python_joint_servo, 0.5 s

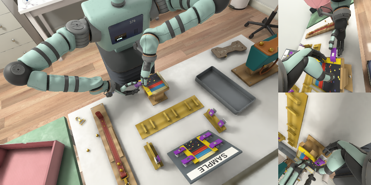R joints 93 83 -113 140 128 3 116, 374 -84 79, 18 98 8, 1 8 -100, 47, tips 13 9 104, 18 69 105, 4 68 105. L joints 119 43 -92 127 93 -71 93, 381 -23 110, -15 14 -98, -72 67 21, 49, tips 13 -9 105, 18 -71 105, 3 -70 106. Torso joints 157. Base. Camera 833 -218 735, -53 17 -83, 44 89 -10
right.servo_j([1.617, 1.444, -1.969, 2.436, 2.227, 0.051, 2.029])
right.gripper.move(0.047)
right.move_thumb(0.013, 0.009, 0.104)
right.move_index(0.018, 0.069, 0.105)
right.move_middle(0.004, 0.068, 0.105)
left.servo_j([2.069, 0.757, -1.603, 2.219, 1.624, -1.232, 1.620])
left.gripper.move(0.049)
left.move_thumb(0.013, -0.009, 0.105)
left.move_index(0.018, -0.071, 0.105)
left.move_middle(0.003, -0.070, 0.106)
torso.move(0.157)
base.move(0.000, 0.000, 0.000)

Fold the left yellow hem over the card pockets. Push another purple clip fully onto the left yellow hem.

right.servo_j([1.412, 1.572, -1.628, 2.392, 2.314, -0.293, 1.964])
right.move_middle(0.004, 0.070, 0.105)
left.servo_j([2.168, 0.785, -1.686, 2.204, 1.666, -1.345, 2.024])
left.gripper.move(0.047)
left.move_index(0.017, -0.070, 0.105)
